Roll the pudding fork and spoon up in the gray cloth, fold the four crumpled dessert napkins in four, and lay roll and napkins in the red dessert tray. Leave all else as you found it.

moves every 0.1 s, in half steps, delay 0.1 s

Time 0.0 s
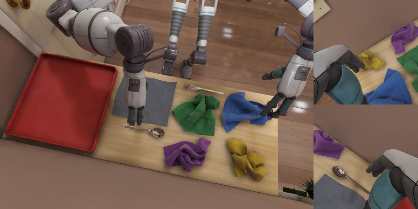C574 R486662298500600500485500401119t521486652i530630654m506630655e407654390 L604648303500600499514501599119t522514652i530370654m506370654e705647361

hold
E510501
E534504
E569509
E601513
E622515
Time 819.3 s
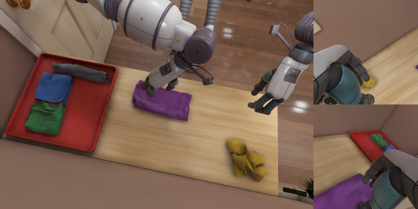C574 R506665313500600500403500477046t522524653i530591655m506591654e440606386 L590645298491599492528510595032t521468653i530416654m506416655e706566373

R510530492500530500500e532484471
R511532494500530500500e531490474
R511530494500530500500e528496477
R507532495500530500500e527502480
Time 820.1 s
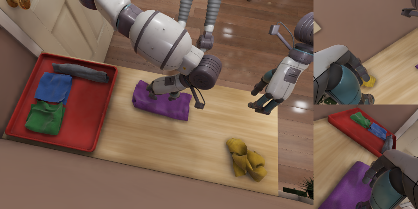C574 R510678310500600500402500519046t522524653i530591655m506591654e452602375 L590645298491599492528510595032t521468653i530416654m506416655e706566373

R502530499500508500500e512494491
R502530499e510486492
R500530500e510478492
R500526500e510478492
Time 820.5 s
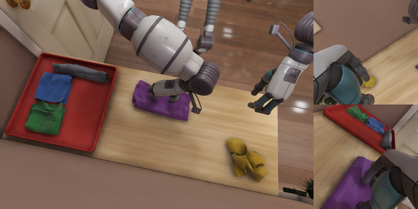C574 R510684310500600500403500522046t522524653i530591655m506591654e454601374 L590645298491599492528510595032t521468653i530416654m506416655e706566373

R500520500e507484495
R500512500e505492496
hold
hold
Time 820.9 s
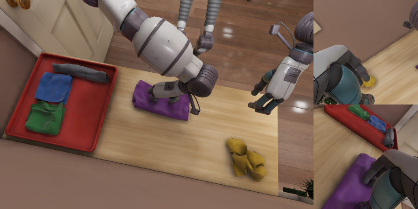C574 R510687310500600500403500522046t522524653i530591655m506591654e456597373 L590645298491599492528510595032t521468653i530416654m506416655e706566373

hold
R500500500
R500502500
R500506500
R500508500
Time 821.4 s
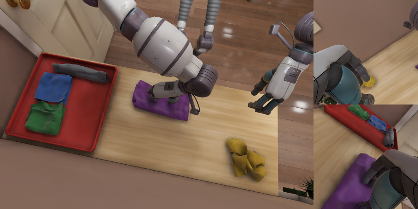C574 R510687310500600500403500522046t522524653i530591655m506591654e456597373 L590645298491599492528510595032t521468653i530416654m506416655e706566373

R500510500
R500508500
R500510500
Ri500501500
